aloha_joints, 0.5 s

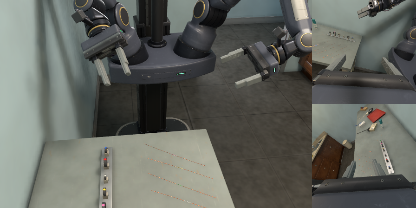R joints 26 1 24 123 101 3 86, 511 -221 1104, 83 21 -52, -7 -88 -46, 50. L joints 11 32 -7 98 50 80 55, 452 133 1039, -4 -94 -34, -99 0 14, 110. Torso joints 522. Camera 1116 -245 1494, -76 16 -63, 20 98 1
[0.200, 0.553, -0.117, 1.715, 0.878, 1.394, 0.967, 1.00, 0.453, 0.023, 0.416, 2.152, 1.765, 0.044, 1.494, 0.46, 0.522]

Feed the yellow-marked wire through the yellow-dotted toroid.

[0.199, 0.553, -0.117, 1.714, 0.877, 1.395, 0.968, 1.00, 0.159, 0.139, 0.241, 2.087, 1.880, -0.154, 1.674, 0.46, 0.522]
